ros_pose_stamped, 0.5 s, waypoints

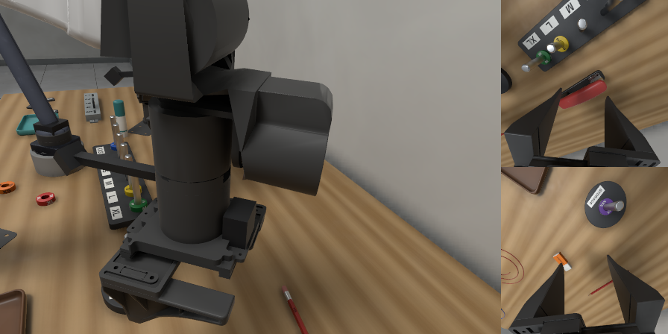R 398 -296 107, 0 0 -100, 1 100 0, 75. L 274 -3 114, 4 5 -100, 4 100 6, 75. Camera 528 -489 372, -18 85 -50, 97 25 6
right_pose: {position: {x: 0.3975, y: -0.2962, z: 0.1071}, orientation: {x: -0.005, y: -1.000, z: 0.001, w: 0.002}}
right_gripper: {position: 0.0750}
left_pose: {position: {x: 0.2739, y: -0.0028, z: 0.1138}, orientation: {x: 0.021, y: 0.999, z: 0.028, w: 0.020}}
left_gripper: {position: 0.0750}

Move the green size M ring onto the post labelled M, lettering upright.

right_pose: {position: {x: 0.3907, y: -0.2876, z: 0.1229}, orientation: {x: -0.005, y: -1.000, z: 0.001, w: 0.002}}
right_gripper: {position: 0.0500}
left_pose: {position: {x: 0.2848, y: 0.0079, z: 0.1267}, orientation: {x: 0.021, y: 0.999, z: 0.028, w: 0.020}}
